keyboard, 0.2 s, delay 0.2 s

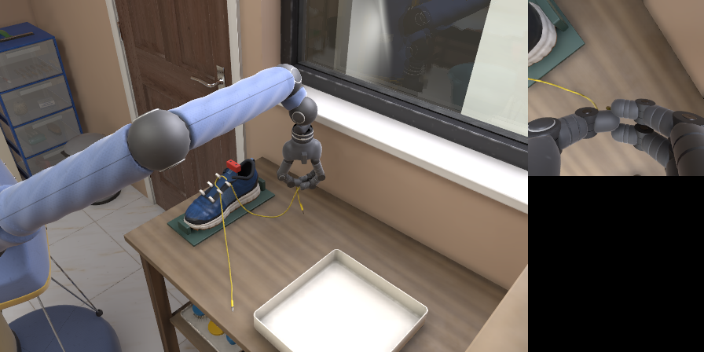R 96 839 1098, 1 100 7, 100 -1 8, 0, tips 0 -7 158, 15 4 159, -15 6 159. Base. Camera 961, -1 59 81, 100 2 0

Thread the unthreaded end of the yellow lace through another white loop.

> a29 r31 s11 i1 q5 l3
